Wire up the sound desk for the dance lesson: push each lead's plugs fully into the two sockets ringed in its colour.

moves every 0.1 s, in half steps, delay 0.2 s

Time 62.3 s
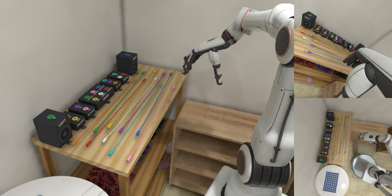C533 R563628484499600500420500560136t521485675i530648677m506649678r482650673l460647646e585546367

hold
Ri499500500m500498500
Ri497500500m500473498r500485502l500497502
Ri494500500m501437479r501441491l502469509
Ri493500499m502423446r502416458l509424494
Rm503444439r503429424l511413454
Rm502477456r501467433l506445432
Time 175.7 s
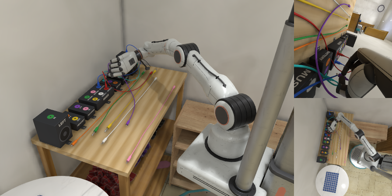C533 R444669574408536517482500402000t527553655i526578657m509564588r486561579l469560572e548613506

hold
R500510498
R498524499
R498532499
R500528498
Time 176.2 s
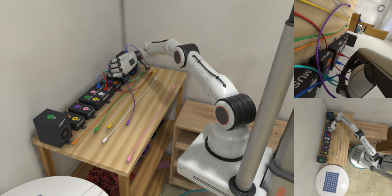C533 R443671574408536517482500402000t527553655i526578657m509564588r486561579l469560572e548613506

R501522498
R501514498
R500508498t499510495i502490495r500500501
R501508498
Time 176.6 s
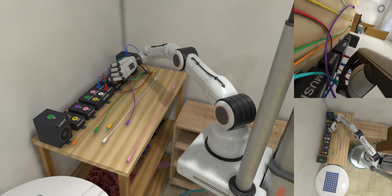C533 R443678574408536517482500402000t527553655i526578657m509564588r486561579l469560572e548618507

R501508498
R501506498
R503506497
R505506497
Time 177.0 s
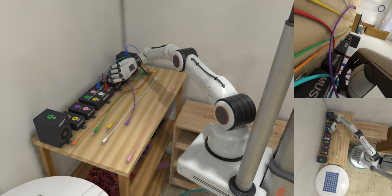C533 R443679574408536517482500402000t525553655i526578657m509564588r486561580l469560572e548619507

Rt501512494i503488493
Rt502514493i503486492
Rt502516492i503484491
Rt502518490i502482489
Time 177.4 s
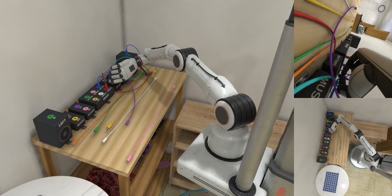C533 R443680573408536517482500402000t525553655i527578657m509564588r486561580l469560572e548619507

Rt502520489i502480487
Rt503521488i500478486
hold
Rt504518491i504482489r499501499
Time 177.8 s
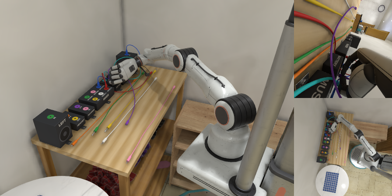C533 R444681573408536517482500402000t523554655i526579658m509564588r486561580l469560572e548619507

Rt503513493i503485492m500500499l500500499
Rt503510495i502489494
hold
R501498498t503513493i503486492m500500501l501500500
R501500498t503514493
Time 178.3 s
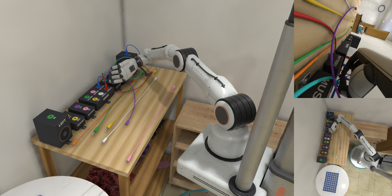C533 R444681573408536517482500402000t523553655i526578658m509564588r485562579l468560572e548619507

R504504499
R504506501t503515492i503484491l501500501
R504510501t504518490i503481489
R504514499t504521489i503478487
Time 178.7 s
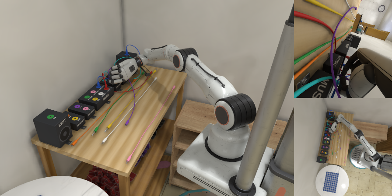C533 R444681573408536517482500402000t523554655i526578658m509564588r485562579l468560571e548619507

R504518501t505523487i502476484
R504520501t506526485i504473482
R502518500t507528483i506471480
hold
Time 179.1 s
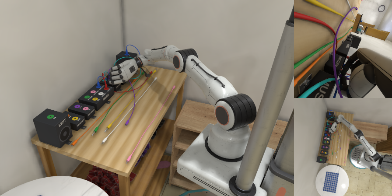C533 R444682574408536517482500402000t522554655i526579658m509564589r485562579l469560572e548620507

hold
R502518500
R502520500
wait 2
R501510498
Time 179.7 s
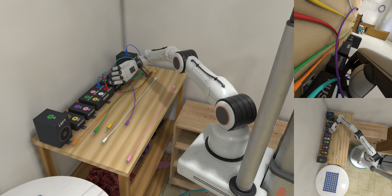C533 R444683574408535517482500402000t521555655i526579658m509564589r485562579l469560572e548621507

R501502496
R499498496
R499496496
hold
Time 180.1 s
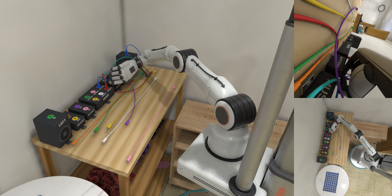C533 R444682574408536517481500402000t521554655i526579658m509564589r485562579l469560572e548620507

R501496498
Rt506525485i506474483r500500499
Rt505521488i505478486m500501498r500501498l500501498
Rt505519490i504480488m500501497
R500498498t504513493i503487491m500499502r500499501l501499501
R500500498t503502497i501499496m500499508r500498506l502497508
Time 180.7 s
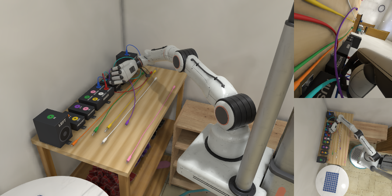C533 R444682573408536517482500402000t522554655i526578658m509565588r485562579l468560572e548620507

Rt502494499i499507498m500498511r500498511l502496510
R503500497t502493500i499509499m499498514r500497508
R513492495t501492501i498509501m500497507r500499505l500499503
R525482494498502499500t501494501i499503501m500499507r500500503l500500502
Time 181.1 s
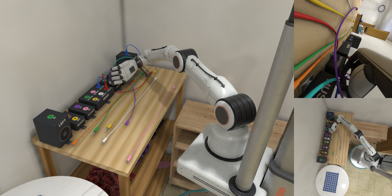C533 R444682573408536517482500402000t523553654i526580656m509564594r486560584l469557577e548620507

R539470491492504494500r500500503l500500502
R548462485485506489500r500500503l501500502
R556456477478508485500t500501500r500499502l501500502
R562460467473510480500t499503500r500499502l501500502
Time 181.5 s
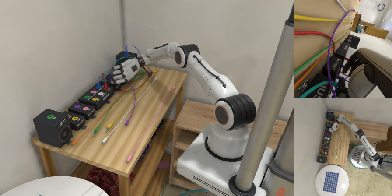C533 R449679573409538518480498402009t525544655i525588657m509561604r486559590l469556582e550613506

R558466458467514475500
R548474450465516473500r500499501l500499501
R533488439461520472500r500499501
R520500429458524469500
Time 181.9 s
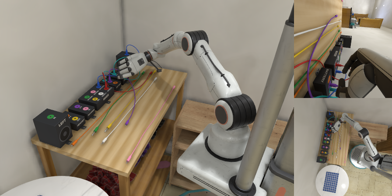C533 R462672566417554517470483406007t524546655i525587657m509561605r486558593l470556584e556595501

R507512422457526467500l501500500
R502518419459528466500
R503520417459530466500
R508516418460532468500
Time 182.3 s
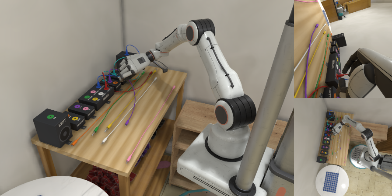C533 R468673552435575511448466422006t524547655i525587657m509561605r486557594l469555585e558581492

R509514416460534470500
R511514415460536470500
R513514413462536470500
R513516413464538469500
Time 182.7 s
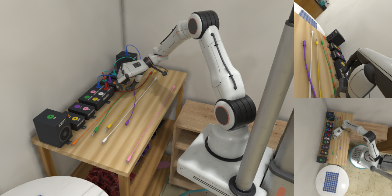C533 R470679533456590499422461450006t524547655i525587657m509561605r486557594l470555585e558570482

R511516413464538469500
R511516413465538471500
R512516419469536474500
R513514425474532477500
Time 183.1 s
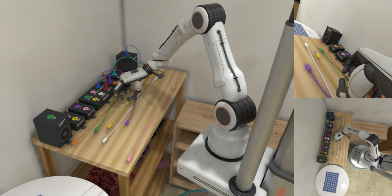C533 R473683514475595482405473486006t524547655i525587657m509561605r486557594l470555585e559562471

R511512434477528481500
R512512444480526484500
R510516455485520487500
R506516464490514492500
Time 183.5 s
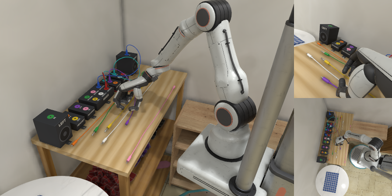C533 R476687497485593466402490515006t524547655i525587657m509561605r486557594l470555585e560557462

R503510479495506495500
R503502493498502499500
hold
hold
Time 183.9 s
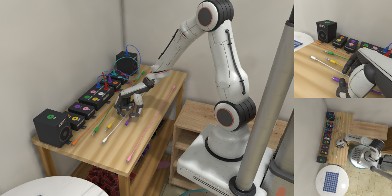C533 R478690489487591460404499527006t524547655i525587657m509561605r486557594l470555585e560555458

hold
hold
hold
R500500502
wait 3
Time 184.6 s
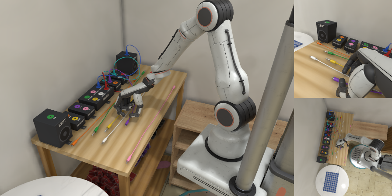C533 R478690489487590459404499527006t524547655i525587657m509561605r486557594l470555585e560556459

R500506484500496500500
R499514471500494500500
R498518476
R500520492
R502520500
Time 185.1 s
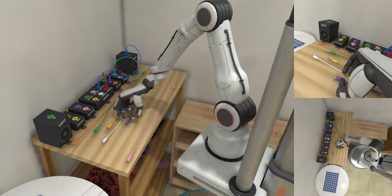C533 R478692486488591459403499525006t524547655i525587657m509561605r486557594l470555585e559556459

R502518501
R502514500
R502512500
hold
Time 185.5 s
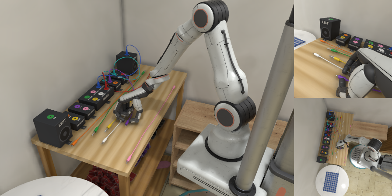C533 R477696485489590459403499524006t524547655i525587657m509561605r486557594l470555585e557558461

hold
hold
Rt500504500i501495500
R501500498
Ri501495500
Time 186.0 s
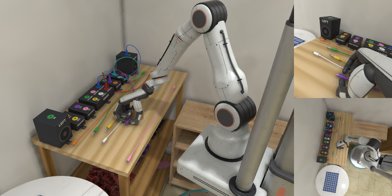C533 R477698485489590459403499524006t524547655i525587657m509561605r486557594l470555585e556558462

Rt499503500i500495500
Ri500495500
Rt499503500i500495500
Rt500505497i501494496m500500499r500500498l500500499
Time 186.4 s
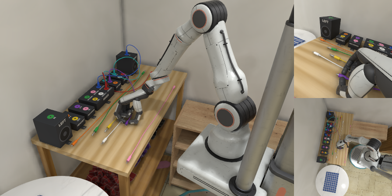C533 R477698485489590459403499524000t525551655i526581657m509561605r486557594l470555585e556558462

R502500500t502513493i503487492m500500496r500500496l501500496
Rt503519489i504482487m500500495r500500496
Rt502514493i502486492m500500495r500500496l501501496
Rt501511495i501489495m500500495r500500496l501501496
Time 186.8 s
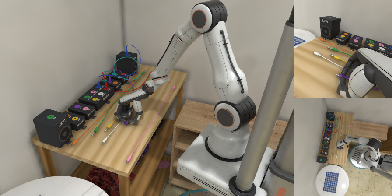C533 R477698485489590459403499524000t524553654i527578656m509562602r486557591l470555582e556558462

Rt501508497i501492497m500500496r500500496
R500494500m500500496r500501496l500501497
R498474500502498501500m500500496r500501496l500501497
R492452502507494504500m500500496r500501496l500501497
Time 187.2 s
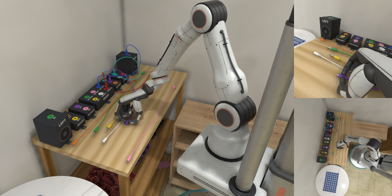C533 R477697485489590459403499524000t524552654i526578657m509562596r486557586l470557577e556558462

R475448508519488510500t502510495i502491495m500500496r500501496l500501497
R456456514528478516500t502508496i502492496m500501497
R441464518538472520500t502511495i502490495m500501497r499502498l500501498
R433468520543470525500t502513494i502488493m500502498l500501499
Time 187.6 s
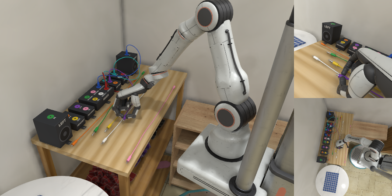C533 R473689487486594467402492517000t524553654i526578657m510562591r486558581l469558574e559555457

R434472517545470526500t502515493i502486492r499502499l500501499
R435472519547470526500t502517492i503484491r500502499
R435472519547470526500t503518490i504483490
R433470520549470525500t503519489i504482489
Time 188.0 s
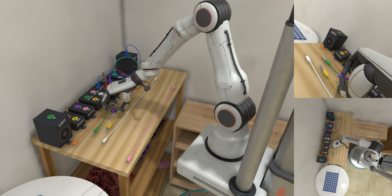C533 R458683492474596494404474489000t524553654i526578656m510564589r486560580l469559572e557555455

R432472518549472525500t503521489i504480489
R432474518549472524500
R430476518551474523500
R430480518553476523500
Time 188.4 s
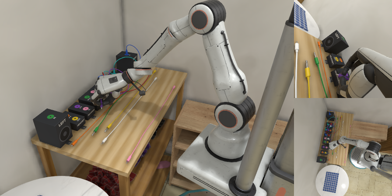C533 R442676498456588520415468457000t525553654i526578657m510564589r486561580l469559572e553557455

R432482518553478523500
R430484518552478521500
R436486517548480520500
R444488513543484519500
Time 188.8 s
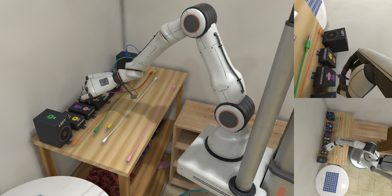C533 R426671503439567541430478432000t525553655i527578657m510564589r486561579l469559572e547560457

R453490511539488516500
R461496509534490513500
R473510506525492511500
R483518506516494508500
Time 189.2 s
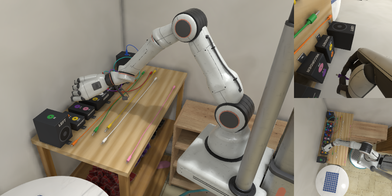C533 R413667506427545551440494420000t525553655i527578657m510564589r486561580l469559572e540565459

R493514504
R500502502502500501500t503517491i503484491m500501499r499501499
R504498499t502513493i502488493m500501498r499501498l500501499
Rt502510495i502491495
